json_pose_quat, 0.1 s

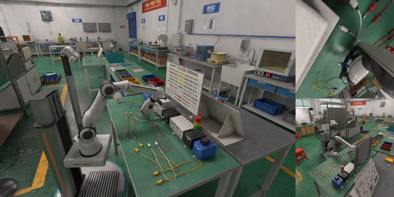R 475 330 868, -47 76 -44, -22 -59 -78, 3, tips 25 49 154, 26 82 157, 9 64 89, -14 61 79, -31 59 72. Base. Camera 469 -904 1554, 4 91 -42, 100 -4 0
{"arm": {"position": [0.475, 0.330, 0.868], "rotation": [0.454, -0.848, -0.014, 0.272], "gripper": 0.003, "thumb": [0.025, 0.049, 0.154], "index": [0.026, 0.082, 0.157], "middle": [0.009, 0.064, 0.089], "ring": [-0.014, 0.061, 0.079], "little": [-0.031, 0.059, 0.072]}, "base": [0.000, 0.000, 0.000]}

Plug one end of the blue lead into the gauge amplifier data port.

{"arm": {"position": [0.475, 0.329, 0.868], "rotation": [0.453, -0.849, -0.013, 0.272], "gripper": 0.006, "thumb": [0.025, 0.046, 0.154], "index": [0.025, 0.087, 0.156], "middle": [0.009, 0.064, 0.090], "ring": [-0.014, 0.060, 0.080], "little": [-0.031, 0.059, 0.073]}}
